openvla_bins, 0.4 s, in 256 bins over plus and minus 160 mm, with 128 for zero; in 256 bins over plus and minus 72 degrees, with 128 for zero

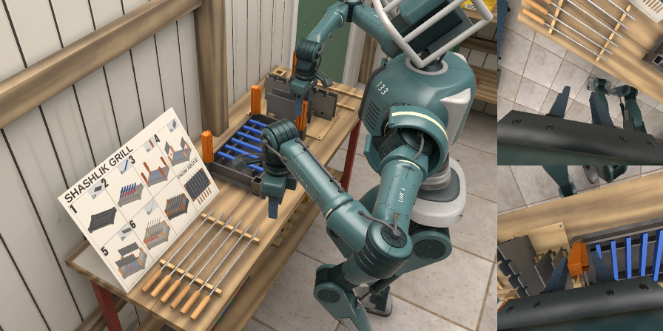R 175 -188 1567, -1 74 67, -50 58 -64, 43. L 63 96 1123, -1 75 67, 26 -64 72, 37. Base. Camera 1041, 0 -75 -67

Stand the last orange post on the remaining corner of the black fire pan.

128 119 120 128 128 128 111 128 128 128 128 128 128 87 128 128 128
